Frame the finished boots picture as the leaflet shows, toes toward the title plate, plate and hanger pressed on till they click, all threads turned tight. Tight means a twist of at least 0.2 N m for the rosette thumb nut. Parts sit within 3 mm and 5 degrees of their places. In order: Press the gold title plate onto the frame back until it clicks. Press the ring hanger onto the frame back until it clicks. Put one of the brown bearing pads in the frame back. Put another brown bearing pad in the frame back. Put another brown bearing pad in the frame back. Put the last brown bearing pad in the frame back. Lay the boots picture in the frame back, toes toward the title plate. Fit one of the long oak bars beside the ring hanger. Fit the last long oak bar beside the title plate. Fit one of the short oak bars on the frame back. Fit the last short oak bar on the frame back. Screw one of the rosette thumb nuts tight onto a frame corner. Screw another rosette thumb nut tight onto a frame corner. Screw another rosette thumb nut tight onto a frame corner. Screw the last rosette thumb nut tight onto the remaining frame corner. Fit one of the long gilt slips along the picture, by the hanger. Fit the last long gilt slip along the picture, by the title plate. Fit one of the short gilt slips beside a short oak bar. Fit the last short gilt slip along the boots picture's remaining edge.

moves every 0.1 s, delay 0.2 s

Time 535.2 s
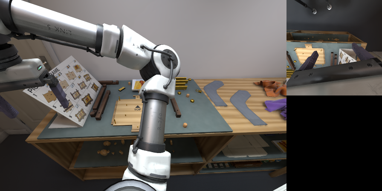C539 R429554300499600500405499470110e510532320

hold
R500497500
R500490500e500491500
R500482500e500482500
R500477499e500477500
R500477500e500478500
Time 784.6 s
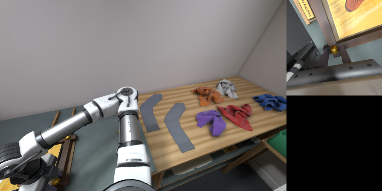C539 R413633277500600500471499596035e482576335

R500500500500437500500
R500500500500437499500e498507500
R500500500500438499500
R500500500500438500500
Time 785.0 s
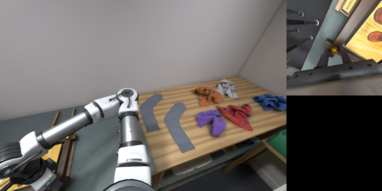C539 R413633277500600500407500537035e482578335

R500500500499437500500
R500500500499437500500
R500500500500438500500e500506500
R500500500500438500500
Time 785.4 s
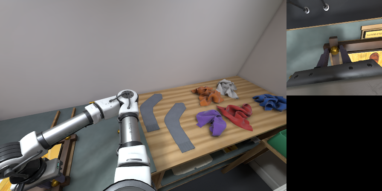C539 R413633277500600500414500450035e482580335

R500500500500437500500
R500500500500437500500
R500500500500438500500e498506499
R500500500500440499465
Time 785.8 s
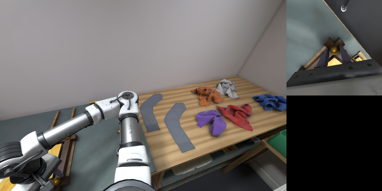C539 R413633277500600500486500401035e482582335

R500501500500458499500
R500500500500481500500
hold
hold
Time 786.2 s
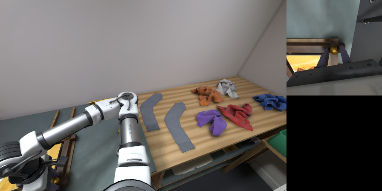C539 R413632277500600500553500415035e482583335

R500500500
R500500500500502500500
R500500500500520500500
R500500500500544500500
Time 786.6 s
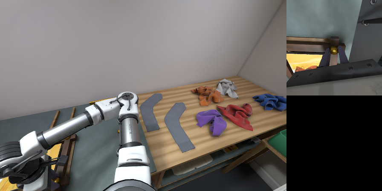C539 R413632277500600500554500416026e482583335

R500500500500559500500
R500500500501562500500e501498501
R500500500501562500500
R500500500501563500500
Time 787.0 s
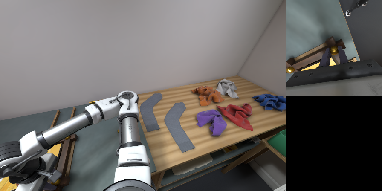C539 R413632277500600500494500400026e482581335

R500500501501563500500
R500500501501562500500
R500500501501562500500e499498500
R500500501501563500500
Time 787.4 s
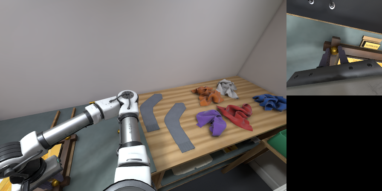C539 R413633277500600499418500443026e482581335

R500500501501563500500
R500500501501563499500
R501500501501563499500
R501500501501562499500
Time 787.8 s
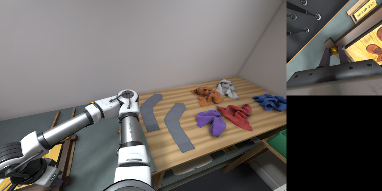C539 R413633277499600500404500529026e482580335

R501500501501562499500e499497500
R501500501501563500500
R501500501501563500500
R501500501501562500500
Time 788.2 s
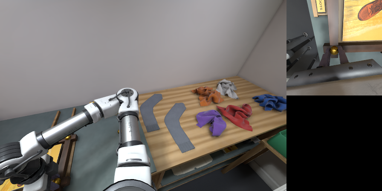C539 R413633277500600500463500593026e482577335

R501500500501562500500
R501500500501563500500
R501500500501563500500
R501500500500562500500
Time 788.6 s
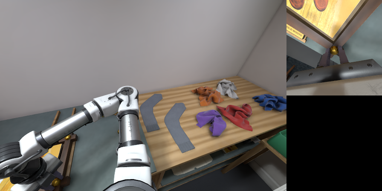C539 R413633277500600500549500587026e482575335

R501500500500562499500e499494499
R501500500500563499500
R501500500500563500500
R501500500500561500500e499493498
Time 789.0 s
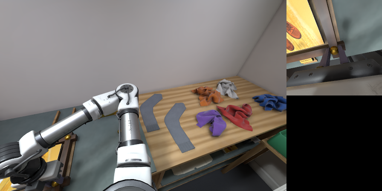C539 R413633277499600500599501515026e483572335

R501500500500542499500
R500500500500519499500
hold
hold
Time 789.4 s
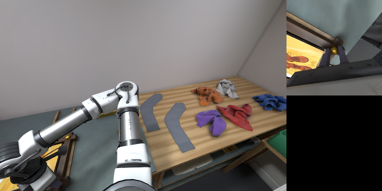C539 R413633277500600500585500447026e483569335

R500500500500499500510
R500500500500499500509
hold
hold
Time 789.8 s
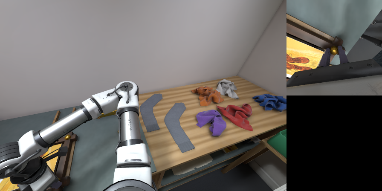C539 R413633277499600500584500447026e483569335

hold
hold
R500500500500499500500
R500500500500480500500
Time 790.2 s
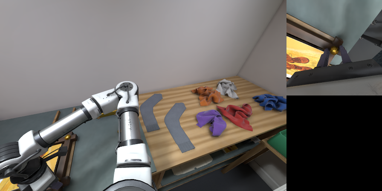C539 R413633277500600500585500447035e483569335

R500500500500456499500
R500500500500442499500e498509501
R500500500500438500500
R500500500500437500500
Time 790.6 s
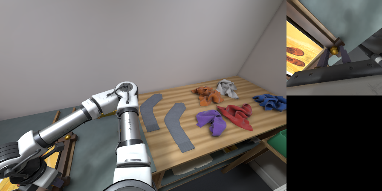C539 R413633277500600500596500474035e482569335

R501500500500437500500
R500500500499438500500e501510501
R500500500499438500500
R500500500500438500500
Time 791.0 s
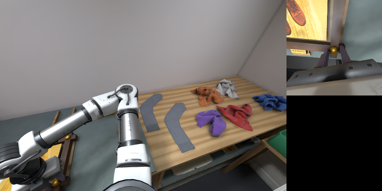C539 R413633277500600500574500568035e482572335

R500500500500437500500
R500500500500437500500e499508500
R500500500500438500500
R500500500500438500500
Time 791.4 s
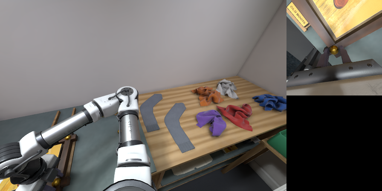C539 R413633277500600500504500600035e482575335

R500500500500437500500
R500500500499437499500e499508500
R500500500499438499500
R500501500500438500500
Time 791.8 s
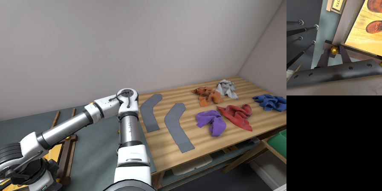C539 R413634277500600500417500556035e482578335

R500500500500437500500
R500500500500437500500e500505500
R500500500499438500500
R500500500500438500500
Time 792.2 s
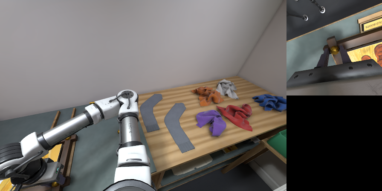C539 R413633277500600500405500470035e482580335

R500499500500438500500
R500500500500437499500e497505499
R500500500500437499500
R499501500500438500500
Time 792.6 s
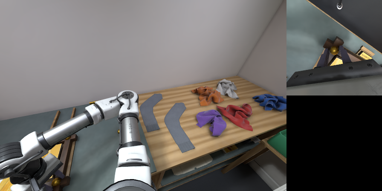C539 R413633277500600500463500407035e482581335

R500501500500439500465e500503500
R500500500500458500500
R500499500500481500500
hold
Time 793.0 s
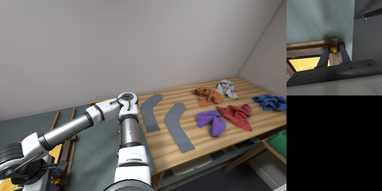C539 R413634277500600500547500412035e482583335

hold
hold
R500500500500502500500
R500501500500521500500
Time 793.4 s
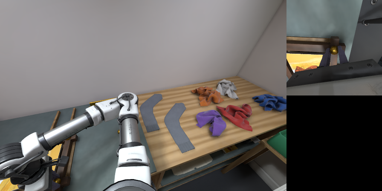C539 R413633277500600500554500416024e482583335

R500501500500544500500
R500501500500558500500
R500501500500562500500e500501500
R500501500500563500500
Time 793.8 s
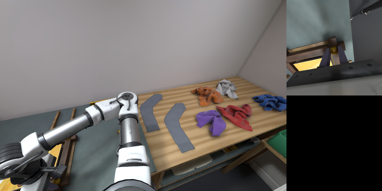C539 R413634277500600500517500401024e482583335

R500501500500563500500
R500501500500563500500
R500501500501563500500
R500501500501562500500
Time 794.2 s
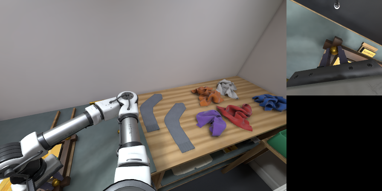C539 R413633277500600500433500426024e482582335

R500501501501562500500e500498500
R500501501501563500500
R500501501501563500500
R501501501501562500500
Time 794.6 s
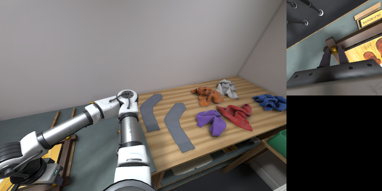C539 R413633277500600500400500506024e482580335

R501501500501562500500
R501501500501563500500e500496500
R501501500501563500500
R501501500501562499500
